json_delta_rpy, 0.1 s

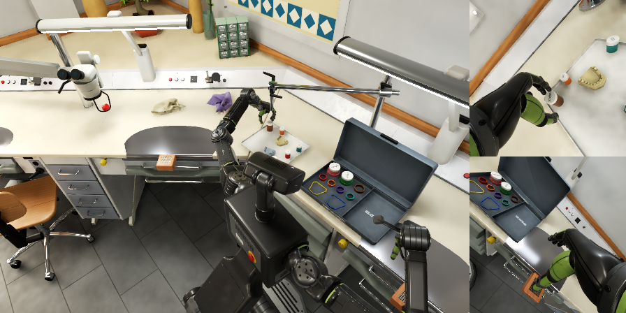R 354 -309 247, 0 0 -100, 95 33 0, 96, tips 15 -12 123, 21 106 124, 4 106 125, -13 107 122, -28 104 102. L 492 629 94, 0 -1 -100, -99 14 0, 51, tips 15 -14 125, 24 -80 126, 6 -80 126, -10 -40 66, -22 -39 60. Base. Camera -346 -494 1235, 33 62 -71, 85 -53 -6

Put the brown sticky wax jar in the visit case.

{"left": {"position": {"x": 6.3, "y": 0.2, "z": -2.5}}}
